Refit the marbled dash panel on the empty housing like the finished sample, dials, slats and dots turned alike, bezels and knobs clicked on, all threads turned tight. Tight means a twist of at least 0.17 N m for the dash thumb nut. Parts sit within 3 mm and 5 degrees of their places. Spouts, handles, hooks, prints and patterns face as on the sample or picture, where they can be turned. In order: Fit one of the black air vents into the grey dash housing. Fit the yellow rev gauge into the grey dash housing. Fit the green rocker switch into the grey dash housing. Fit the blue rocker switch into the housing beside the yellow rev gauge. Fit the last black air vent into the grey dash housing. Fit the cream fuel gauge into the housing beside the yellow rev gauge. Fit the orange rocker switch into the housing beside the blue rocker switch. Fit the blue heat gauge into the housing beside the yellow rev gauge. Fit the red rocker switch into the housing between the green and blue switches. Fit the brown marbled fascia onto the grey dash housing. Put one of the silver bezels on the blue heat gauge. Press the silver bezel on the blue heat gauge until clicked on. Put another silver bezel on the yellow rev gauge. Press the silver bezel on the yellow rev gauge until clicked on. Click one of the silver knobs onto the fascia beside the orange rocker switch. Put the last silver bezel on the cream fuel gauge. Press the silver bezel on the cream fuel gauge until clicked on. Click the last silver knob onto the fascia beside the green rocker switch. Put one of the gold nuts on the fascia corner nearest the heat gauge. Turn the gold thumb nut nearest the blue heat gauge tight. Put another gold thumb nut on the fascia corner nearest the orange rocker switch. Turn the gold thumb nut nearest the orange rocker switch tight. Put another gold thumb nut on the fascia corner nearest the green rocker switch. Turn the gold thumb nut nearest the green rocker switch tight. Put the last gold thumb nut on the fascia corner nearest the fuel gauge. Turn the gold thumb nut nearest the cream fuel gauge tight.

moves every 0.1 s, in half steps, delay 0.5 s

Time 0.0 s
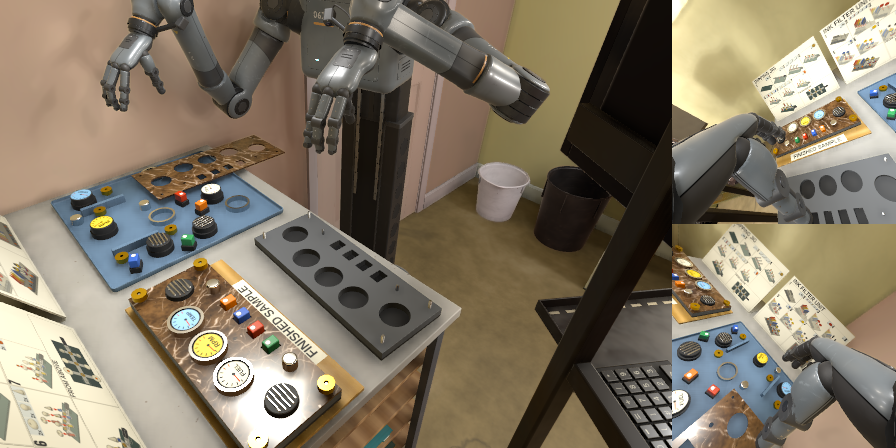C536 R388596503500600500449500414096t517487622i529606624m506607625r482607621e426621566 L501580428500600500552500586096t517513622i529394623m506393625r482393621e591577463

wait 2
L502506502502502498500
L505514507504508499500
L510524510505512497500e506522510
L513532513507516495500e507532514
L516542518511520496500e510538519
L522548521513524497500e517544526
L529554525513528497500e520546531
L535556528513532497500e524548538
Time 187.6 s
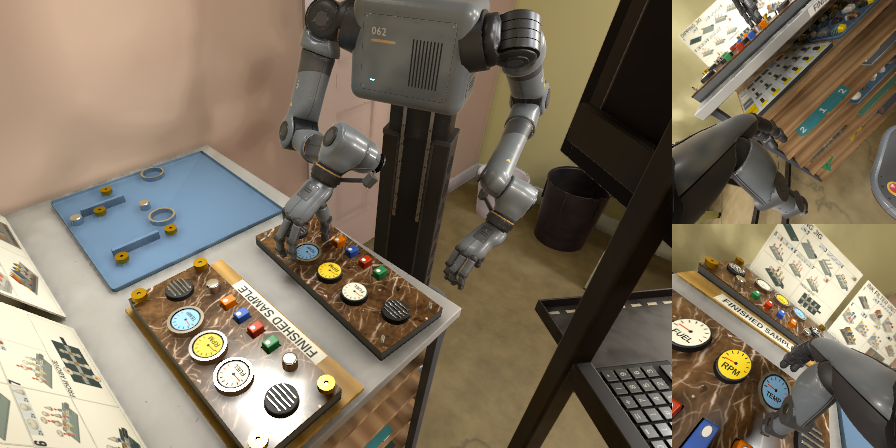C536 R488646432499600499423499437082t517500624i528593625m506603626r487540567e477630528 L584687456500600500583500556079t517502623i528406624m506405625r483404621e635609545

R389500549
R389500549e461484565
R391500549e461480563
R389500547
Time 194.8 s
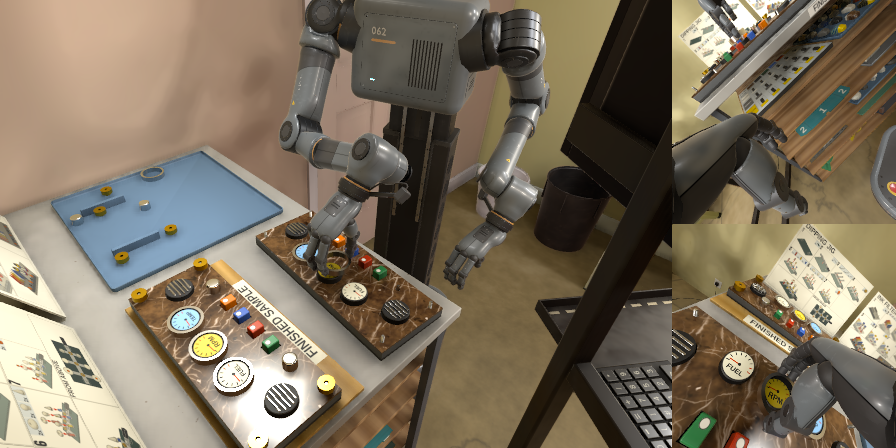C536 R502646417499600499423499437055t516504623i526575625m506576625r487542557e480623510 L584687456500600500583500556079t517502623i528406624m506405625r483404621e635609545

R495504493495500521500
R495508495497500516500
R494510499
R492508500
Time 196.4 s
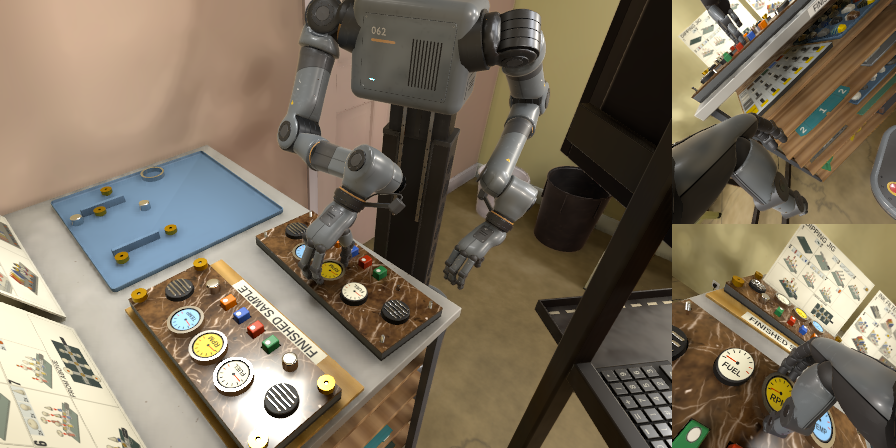C536 R499651416498600497423497437055t516504623i526576625m506576625r487542557e479623512 L584687456500600500583500556079t517502623i528406624m506405625r483404621e635609545

Rt500498500i500501500m500501500
Rt500498500i500502500m500502500
R500502500t500494500i501507500m500507500r500500501
Rt501493500i501513500m500514500r500499505
Ri501510500m500510500r500499505
Rt502497500r500499506
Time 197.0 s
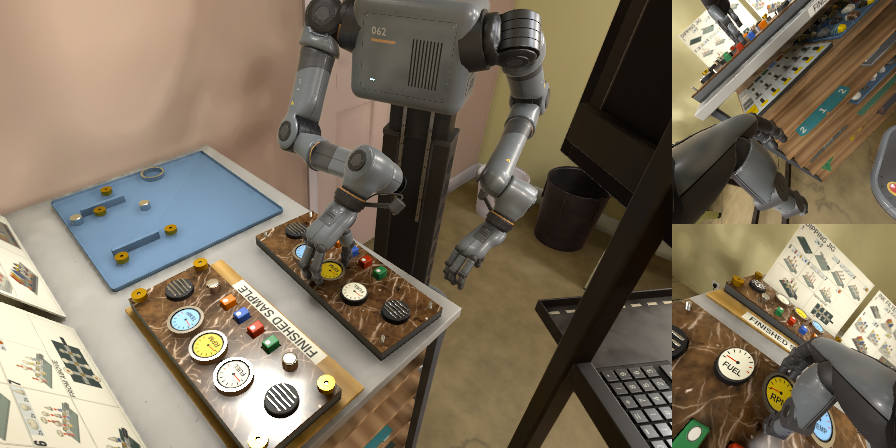C536 R500651416498600497423496437059t516503623i526578625m506578625r487542557e479624512 L584687456499600500583500556079t517502623i528406624m506405625r483404621e635609545

Rr500499505
hold
Rt501501501r500500502
hold
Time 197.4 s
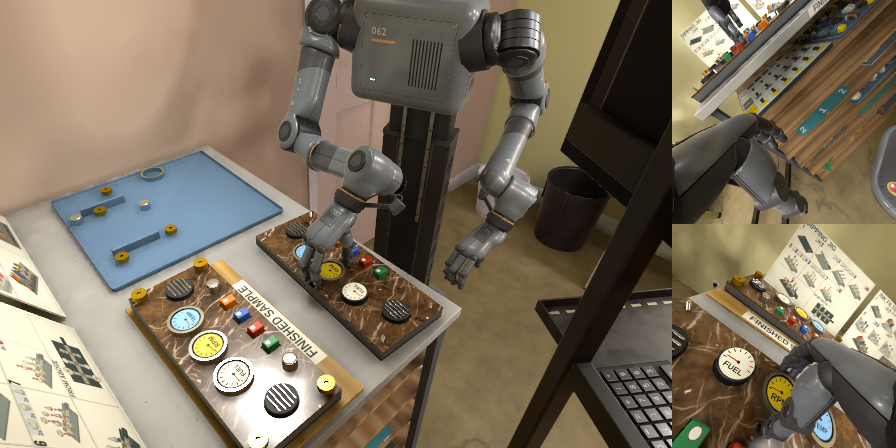C536 R500652416498600498423497437071t516498623i527585625m506585625r487541559e479624512 L584687456499600500583500556079t517502623i528406624m506405625r483404621e635609545

Rt500502500
hold
hold
Rt500502500
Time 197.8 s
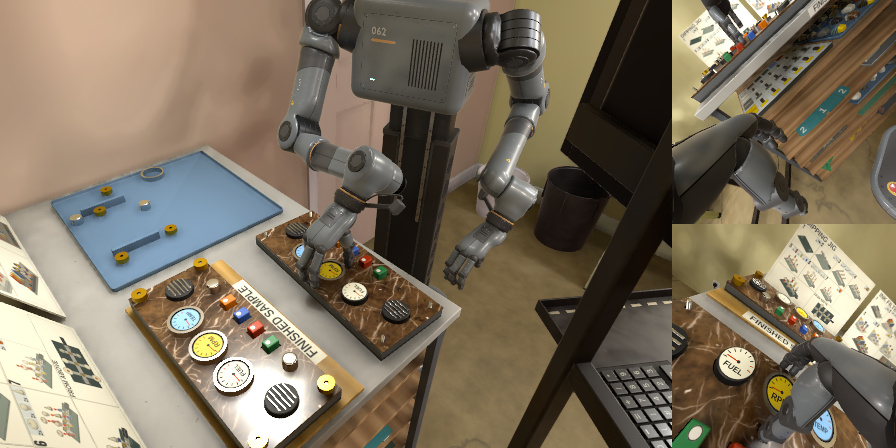C536 R500652416498600498423497437079t517495623i527590625m506591625r487540566e479624512 L584687456499600500583500556079t517502623i528406624m506405625r483404621e635609545

hold
Rt500503500
hold
hold
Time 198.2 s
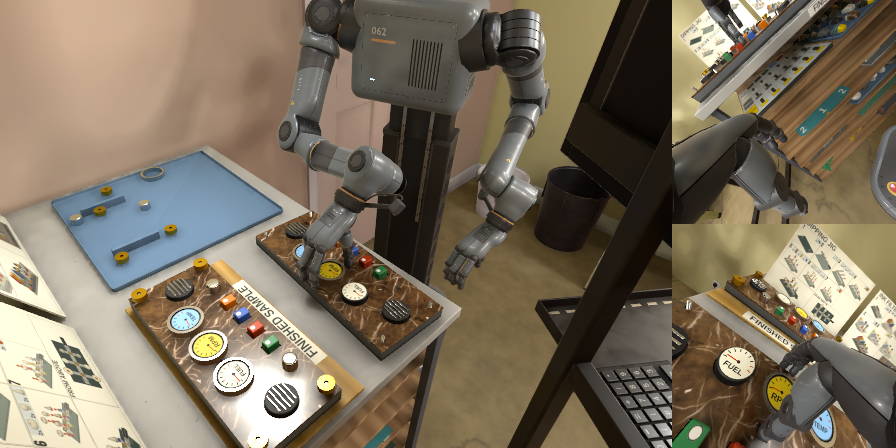C536 R500652416498600498423497437078t517496624i527590625m506591625r487540567e479624512 L584687456499600500583500556079t517502623i528406624m506405625r483404621e635609545

hold
hold
hold
hold
hold
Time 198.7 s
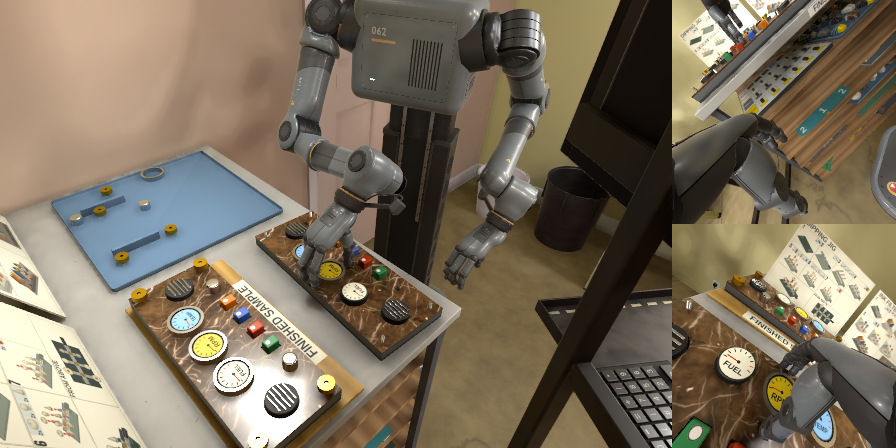C536 R500652416498600498423497437076t517498623i527590625m506591625r487540567e479624512 L584687456499600500583500556079t517502623i528406624m506405625r483404621e635609545

hold
Rt499502501
hold
hold
hold
hold
Rt500501500
hold
hold
hold
hold
hold
hold
hold
hold
Rt499500500
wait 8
Rt500500499
hold
R500498500
R500494500
R502484502500500498500
R505478505t500502501
R507480508502500498500t500503501
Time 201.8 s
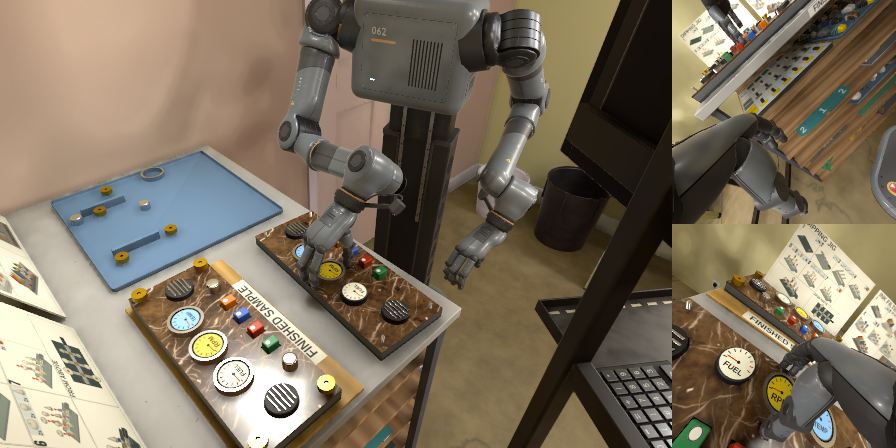C536 R500652416498600498423497437076t517498623i527590625m506591625r487540567e479624512 L584687456499600500583500556079t517502623i528406624m506405625r483404621e635609545

R505484505502500498500t500504501
R503490503502500498500t500504500
hold
R500500500
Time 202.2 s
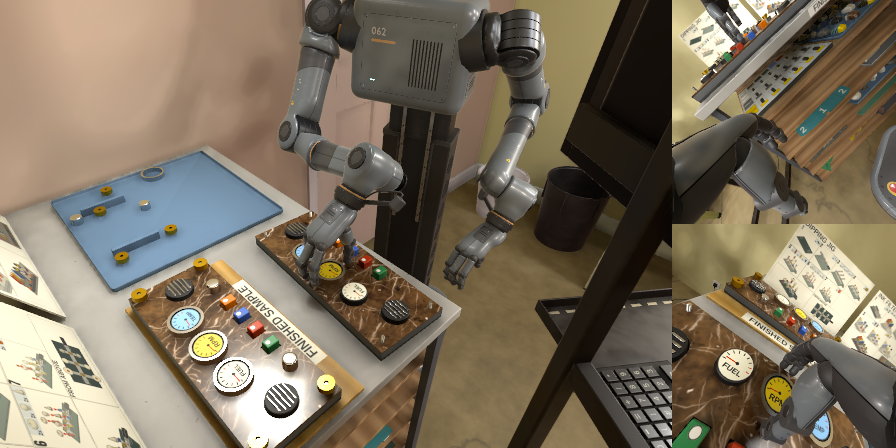C536 R500649416499600498423498437076t517498623i527590625m506591625r487540567e479623512 L584687456499600500583500556079t517502623i528406624m506405625r483404621e635609545

hold
Rt500502500i500498500m500497500
R500498500t500508500i499493500m500492500
R500496500t500511500i499489500m500489500
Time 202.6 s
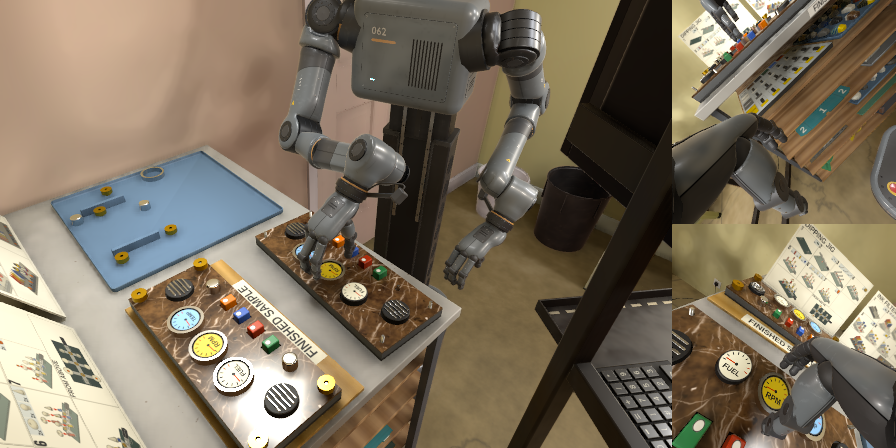C536 R501647417500600499423499437071t517502624i528590625m506591625r487540567e480623511 L584687456499600500583500556079t517502623i528406624m506405625r483404621e635609545

Rt500505500i500499500m500498499
Rt501518498i499493499m500492498r500500498
Rt500502500i500497500m500497500r500500501
R500502500t500508500i500494500m500494500r500500499
R500508500t499495501i500499500m500500501r500500501
R500516500
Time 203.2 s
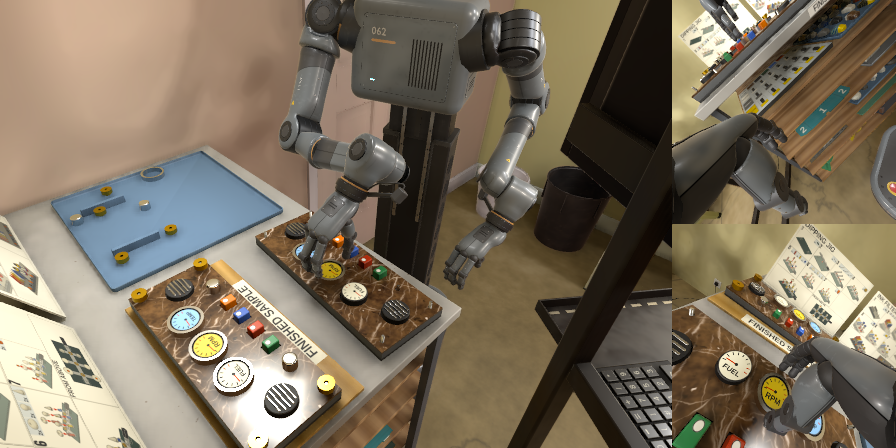C536 R501646417500600499423499437057t517510624i527583625m506584625r487540567e480623511 L584687456499600500583500556079t517502623i528406624m506405625r483404621e635609545

R500522500i500501500
R500526500e495500505
R500532502
R500538502m500501501
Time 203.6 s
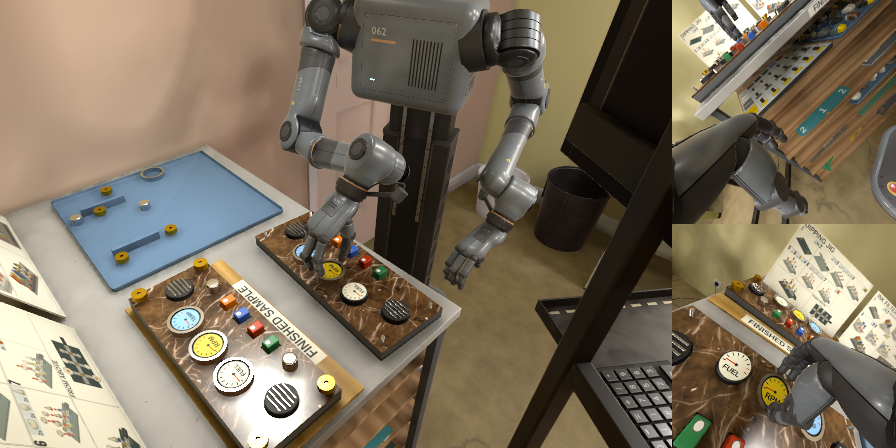C536 R501646417500600499423499437043t517518623i526578625m506578624r487540566e480623511 L584687456499600500583500556079t517502623i528406624m506405625r483404621e635609545

R500542500m500501502
Rt501500500
R500528500m500501503
R500516500m500501504
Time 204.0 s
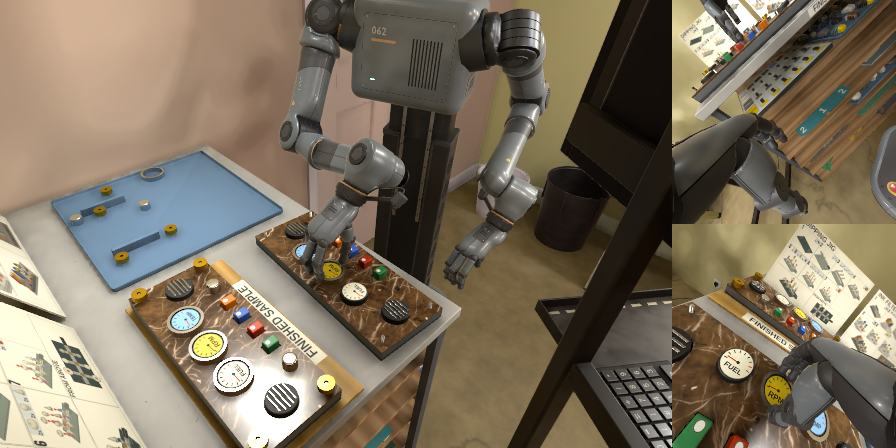C536 R501649417499600498423498437046t516515624i526578625m506578624r487540567e480623511 L584687456499600500583500556079t517502623i528406624m506405625r483404621e635609545

R498514500t500503500i500498500m500501502
Rt501507499i500497500m500499501r500500498
Rt501508499i500497499m500499500r500500497
Rt500506500i500498500m500499501
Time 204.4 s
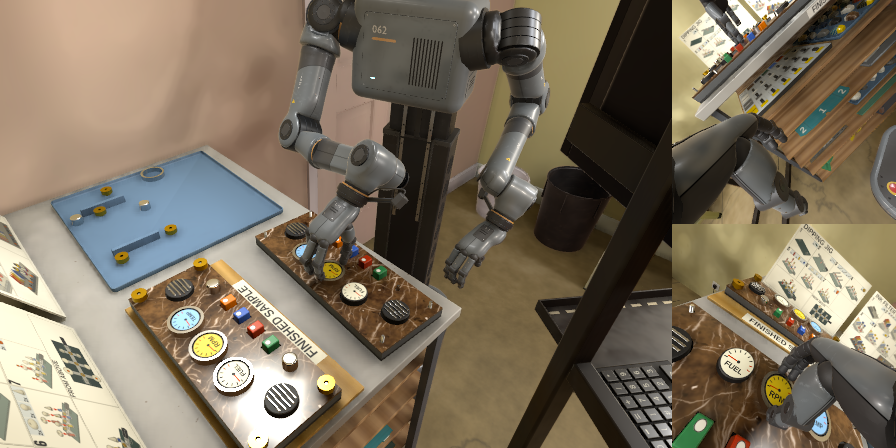C536 R501649417498600497423496437048t516514624i526579625m506579622r487540567e479623512 L584687457499600500583501556079t517502623i528406624m506405625r483404621e635609545

R500514500t500506500i500496500m500498501r500500497
R500506500t501510499i500494500m500496501r500500497
R498494502t501511498
R495484505t501510498i500494499m500495500r500501498
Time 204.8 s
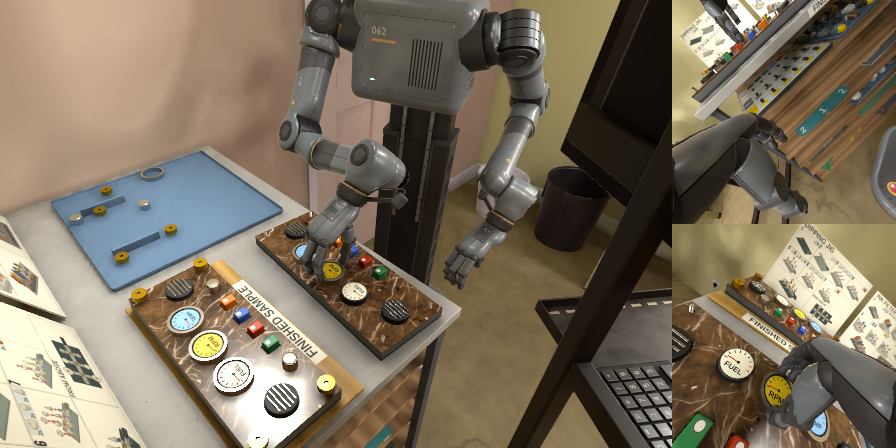C536 R501649417498600498423497437046t517515624i526578625m506578623r487540566e479623511 L584687456499600500583500556079t517502623i528406624m506405625r483404621e635609545

R488472508t501510498i499493499
R467466519t500494501i500501500m500501501r500500506e467496509
R442472532500498500500r500500506e447496527
R417484543500496500500r500499505e439502552
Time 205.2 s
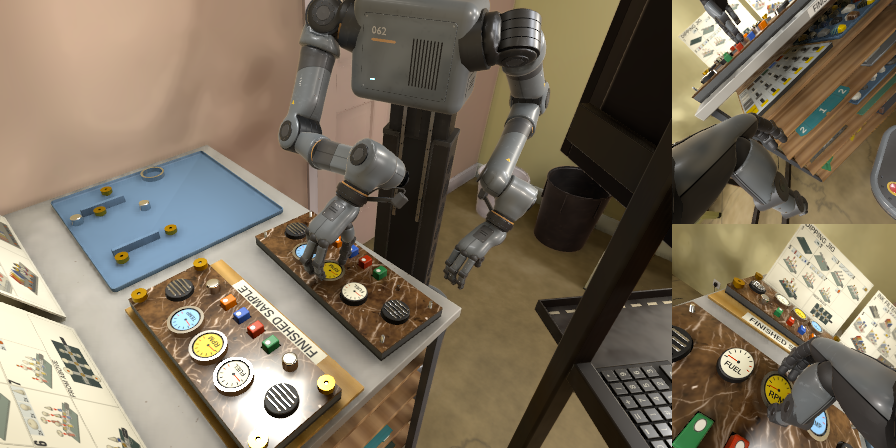C536 R501649417499600498423498437042t517519623i526577625m506578624r487540562e480623511 L584687456499600500583500556079t517502623i528406624m506405625r483404621e635609545

R435494535i500501500
hold
hold
hold
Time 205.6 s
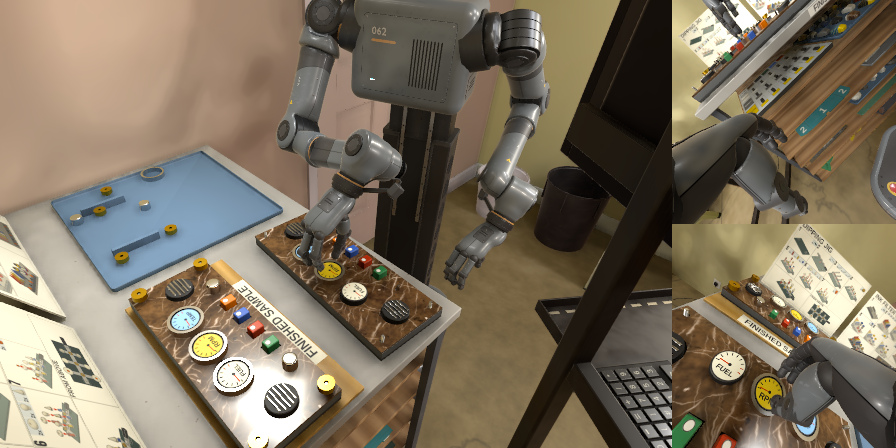C536 R498644419500600499423499437029t518527622i526572624m506574624r487541562e477623512 L584687456499600500583500556079t517502623i528406624m506405625r483404621e635609545

hold
hold
R488500508
R435498535500496500500
